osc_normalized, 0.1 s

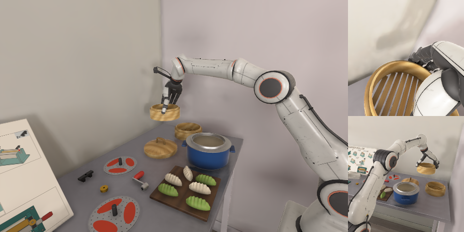R 844 -36 193, 17 21 -96, 72 -70 -3, 136, tips 21 -31 166, 31 161 171, 6 162 172, -18 159 167, -40 150 143. Base. Camera 165 603 428, 65 -70 -29, -73 -68 0

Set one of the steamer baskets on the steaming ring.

[-0.142, 0.008, 0.009, 0.004, -0.005, -0.082, -1.00, 0.000, 0.000, 0.000, 0.000, 0.000, 0.000, 0.000, 0.000, 0.000, 0.000, 0.000, 0.000, 0.000, 0.000, 0.000, 0.000, 0.000, 0.000]
